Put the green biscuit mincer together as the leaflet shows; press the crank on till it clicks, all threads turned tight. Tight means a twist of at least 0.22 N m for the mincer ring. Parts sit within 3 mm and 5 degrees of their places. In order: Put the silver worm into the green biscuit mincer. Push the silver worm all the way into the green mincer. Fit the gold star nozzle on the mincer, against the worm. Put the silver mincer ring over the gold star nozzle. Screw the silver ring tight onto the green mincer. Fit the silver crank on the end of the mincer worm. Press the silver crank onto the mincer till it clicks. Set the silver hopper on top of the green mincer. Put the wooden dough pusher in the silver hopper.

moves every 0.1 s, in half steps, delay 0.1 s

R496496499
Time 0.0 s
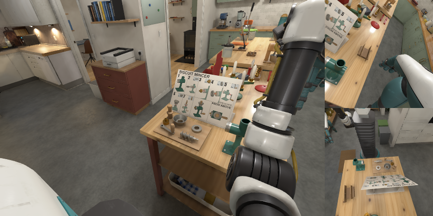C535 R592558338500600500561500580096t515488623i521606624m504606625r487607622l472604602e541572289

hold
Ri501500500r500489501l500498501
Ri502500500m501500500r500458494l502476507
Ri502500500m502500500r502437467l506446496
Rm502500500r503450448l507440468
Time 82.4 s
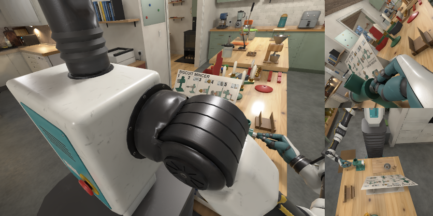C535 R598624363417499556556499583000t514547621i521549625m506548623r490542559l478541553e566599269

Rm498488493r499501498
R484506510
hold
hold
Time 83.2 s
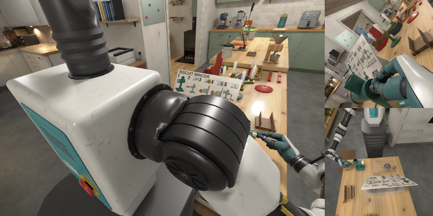C535 R598624364417499556556500583000t515549621i522551626m506549623r490543556l478542551e566599269

hold
R482504511
hold
hold
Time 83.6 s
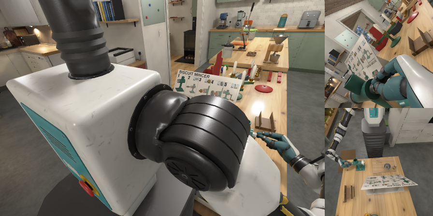C535 R598624364417499556556500583000t515549621i522551626m506549623r490543556l478542551e566599269

hold
hold
hold
R486504509
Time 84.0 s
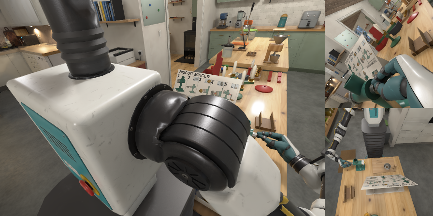C535 R598624364417499556556500583000t515549621i522551626m506549623r490543556l478542551e566599269

R488504508
R490504505
R495504503
R496504502
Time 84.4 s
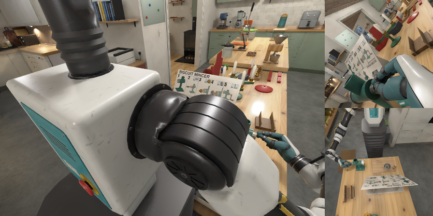C535 R598624364417499556556499583000t515549621i522551626m506549623r490543556l478542551e566599269

R501504499
R507504495
R514504491
R518500486
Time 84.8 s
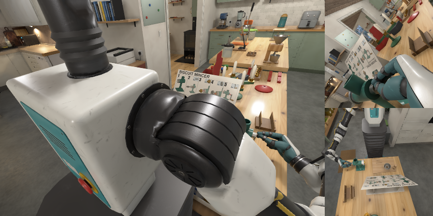C535 R599624364417499556556500583000t515549621i522551626m506549624r490543556l478542551e567599270

R522496484
R523496483
R512496489
R501496499
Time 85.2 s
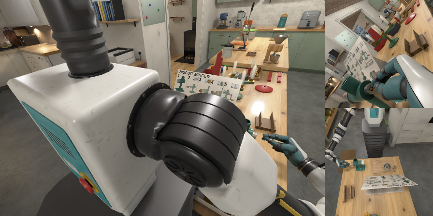C535 R604625360417499556556500583000t515549621i522551625m506549623r490543556l478542551e569597271

R497498500
Rt503518491i498487494m499492495r500501498l500501498
R497494500499500499500t502513493i499490496m499495497l500500499
R501484508494496492500t500496501i502506502m500509503r500499501l501499501
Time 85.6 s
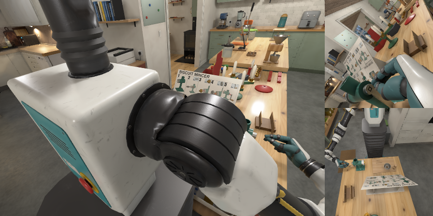C535 R605625360417499556556500583000t515549621i523551625m506549623r490543555l478542550e569596272

R504472514486494485500t498463505i504532504m501538506r500497506l501498505
R504460522482492478500t497446503i501553499m500551504r500497510l501498507
R503456527480490474500t499446499m500546499
R499454531480490474500i498526495
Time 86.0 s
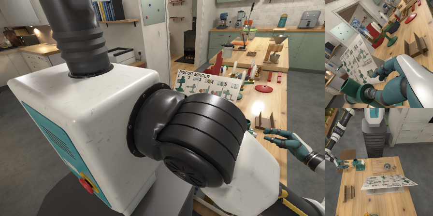C535 R605621362416512552553502585048t513519627i528581629m506583630r490541561l478540554e571594271

R499452531478490473500i498509497r500500502l500500502
R498452533478492473500t501496499i498503499m500502499r500500502
R496454531478494473500
R493454532478494473500t501501500m501499499l500500501
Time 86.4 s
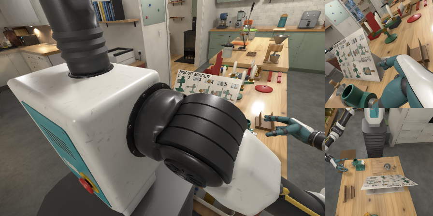C535 R606612368417536543547505588096t514487623i525605625m506607626r490540565l478540558e574592273

R493452532478494473500i499500500
R493452532480494471500
R492454530480496471500l501499501
R489452530480496471500
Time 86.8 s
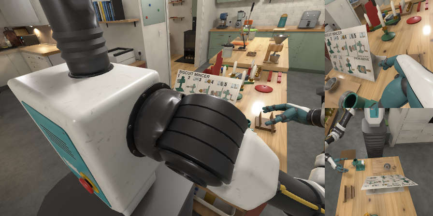C535 R606604374424557532545510589096t515488623i524606624m506606625r490540566l478540559e575591281

R487456526481498473500
R491470516487498481500
R495486506495500493500
R499496499
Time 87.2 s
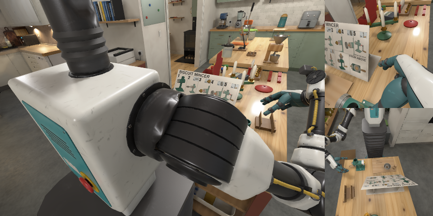C535 R604597380436573522546513588096t515488623i524606624m506606625r490540566l479539560e575592293

hold
hold
hold
R494496500
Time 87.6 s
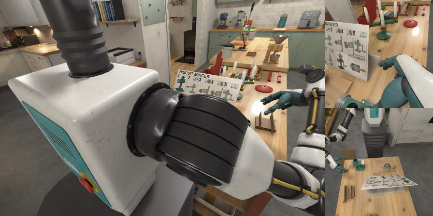C535 R605597379436573522546513588096t515488623i524606624m506606625r490540566l479539560e575592293

R494496500
hold
hold
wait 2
B498504502
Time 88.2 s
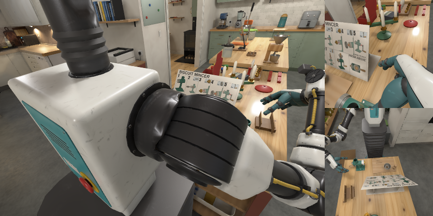C535 R604597379436573522546513588096t515488623i524606624m506606625r490540566l479539560e575592293

B495511506
B491520510
B487527514
B483535518
